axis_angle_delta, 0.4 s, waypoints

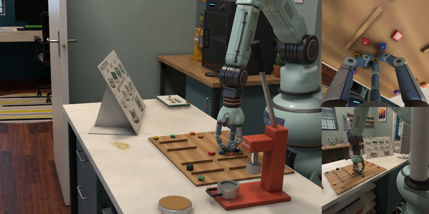R 354 188 26, 0 0 -100, 31 -95 0, 11, tips 0 -14 147, 11 7 146, -11 7 147. Base. Camera 1094 1587 590, -32 -91 -26, -95 32 2

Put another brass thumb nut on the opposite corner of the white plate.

position: 0.0 -2.3 3.6; rotation: 0.00 -0.01 1.00 4.4; gripper: 0.0; thumb: 0.0 0.7 -0.3; index: -0.7 -0.5 -0.4; middle: 0.8 -0.5 -0.5
